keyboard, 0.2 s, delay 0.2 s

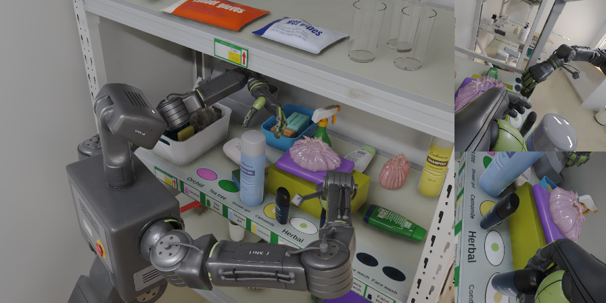R 279 950 1035, 25 97 4, -15 0 99, 27, tips 15 26 124, 21 68 126, 4 67 125, -12 61 122, -28 64 109. L 97 818 1274, -37 51 -78, -90 -1 43, 85, tips 15 3 125, 21 -97 126, 4 -97 126, -13 -96 122, -28 -96 107. Base. Camera 1065, 0 58 81, 100 1 0

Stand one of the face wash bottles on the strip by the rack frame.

R> d3 r3 s1 e1 x14
